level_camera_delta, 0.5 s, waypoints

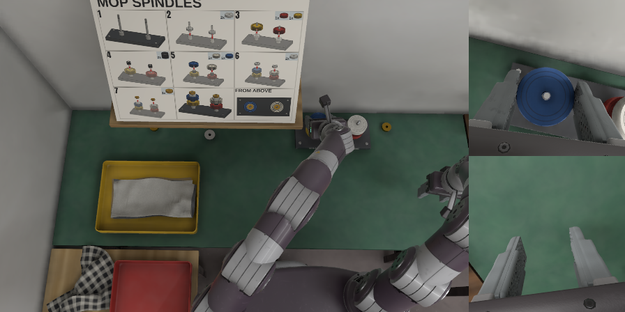R 544 1156 281, 0 100 -1, -98 0 19, 49. L 249 1176 516, -4 79 61, 100 1 6, 59. Base. Camera 1287, 0 95 32, 100 1 0

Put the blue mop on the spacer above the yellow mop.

R500500500 L500512500500500500490 B500500500
